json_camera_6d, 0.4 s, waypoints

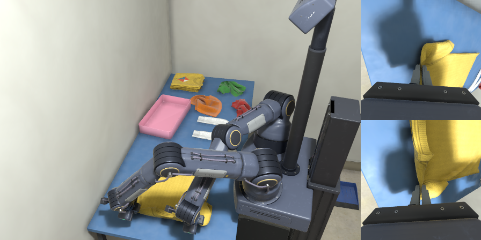R 59 418 1308, 15 44 89, 22 -89 40, 4. L -195 386 1370, 15 43 89, 22 -89 39, 5. Base. Camera 1159, -3 -80 -60
{"right": {"position": [0.059, 0.418, 1.308], "rotation": [-0.964, -0.133, 0.229, 0.219, -0.890, 0.401], "gripper": 0.004}, "left": {"position": [-0.195, 0.386, 1.370], "rotation": [-0.965, -0.132, 0.228, 0.215, -0.894, 0.393], "gripper": 0.005}, "base": [0.000, 0.000, 0.000]}

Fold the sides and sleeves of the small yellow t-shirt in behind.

{"right": {"position": [0.068, 0.376, 1.314], "rotation": [-0.964, -0.135, 0.228, 0.227, -0.864, 0.449], "gripper": 0.007}, "left": {"position": [-0.186, 0.344, 1.376], "rotation": [-0.965, -0.136, 0.226, 0.228, -0.862, 0.452], "gripper": 0.007}, "base": [0.000, 0.000, 0.000]}
